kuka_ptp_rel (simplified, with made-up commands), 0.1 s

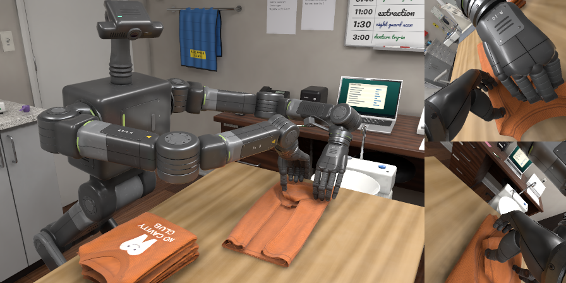R joints 91 -10 -86 61 99 -57 -29, 466 236 29, 3 1 -100, -8 100 0, 56, tips 15 12 124, 21 82 125, 4 82 126, -12 82 121, -27 85 109. L joints 84 43 -72 64 113 -82 -66, 567 244 27, -5 -1 -100, -8 100 0, 56, tips 15 -11 124, 21 -82 125, 4 -82 125, -12 -83 121, -28 -85 109. Torso joints 224. Base. Camera 882 -752 543, -54 77 -34, 82 57 -2

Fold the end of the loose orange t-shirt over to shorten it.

R: PTP_REL {A1 -0.08, A2 -0.15, A3 0.00, A4 -0.26, A5 0.00, A6 0.01, A7 -0.15}
R: GRIP(55.4)
L: PTP_REL {A1 0.03, A2 -0.06, A3 0.02, A4 -0.22, A5 0.01, A6 -0.10, A7 -0.13}
L: GRIP(56.1)
